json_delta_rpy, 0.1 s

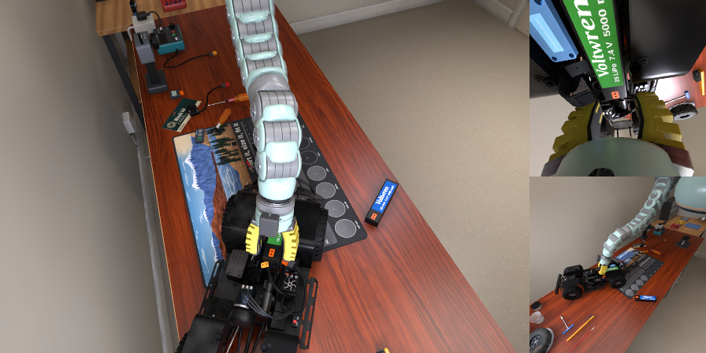R 349 501 147, 22 37 -90, -86 52 0, 45. Camera 424 814 792, -14 -60 -79, -95 30 -6

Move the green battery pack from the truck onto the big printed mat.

{"arm": {"position": {"x": 1.1, "y": -0.1, "z": -6.6}, "grip": 0.51}}
